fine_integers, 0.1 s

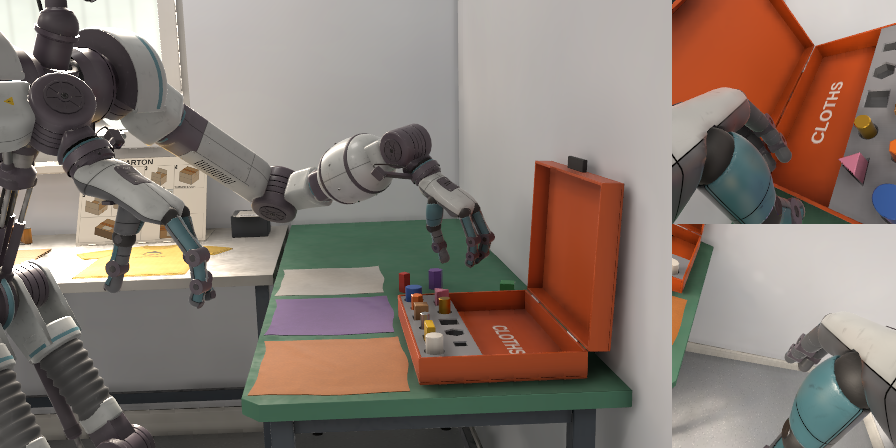R 538 -297 223, 0 0 -100, 100 1 0, 119, tips 21 -14 152, 30 130 154, 6 130 155. L 757 365 127, 7 8 -99, -95 32 -4, 44, tips 22 -25 153, 30 -90 155, 6 -90 154. Camera 1138 -1027 461, -42 89 -18, 91 42 -4
53791,-29675,22306,-22108,-22288,27,11900,2129,-1359,15191,2992,12959,15360,576,13026,15452,75707,36541,12683,-17751,24608,331,4424,2151,-2539,15295,2987,-8997,15457,557,-9009,15447

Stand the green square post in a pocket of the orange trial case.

53818,-29693,22279,-22107,-22288,37,11900,2124,-1353,15192,2996,12954,15362,572,13022,15453,76141,38254,12627,-15600,25668,390,4430,2167,-2535,15298,2984,-8977,15455,559,-8948,15442
